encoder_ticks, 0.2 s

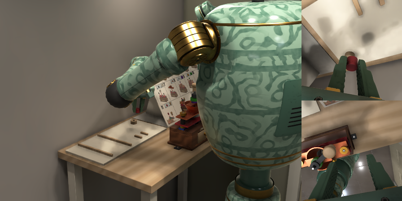R joints 78 30 -66 106 135 -139 -73, 431 -117 275, -4 1 -100, 32 -95 -2, 50. L joints 52 24 -58 86 68 -96 62, 554 124 99, 34 -9 -94, 27 96 0, 18. Torso joints 395. Base. Camera -888 939 697, 81 -49 -32, -52 -85 0
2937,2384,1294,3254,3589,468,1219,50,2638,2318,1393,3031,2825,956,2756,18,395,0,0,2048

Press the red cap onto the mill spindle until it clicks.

2916,2456,1325,3253,3582,455,1147,50,2646,2327,1382,3139,2892,868,2803,0,395,0,0,2048
